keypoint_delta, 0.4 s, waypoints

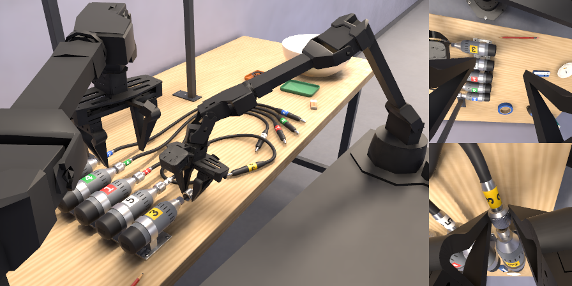R -61 567 692, -22 97 -13, 81 11 -58, 24. L -147 329 509, -4 100 -2, -66 -4 -75, 66. Camera 613, 0 53 85, 100 0 0

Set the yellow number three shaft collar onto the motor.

R500500498507501494491499505 L500500500500500501500500501
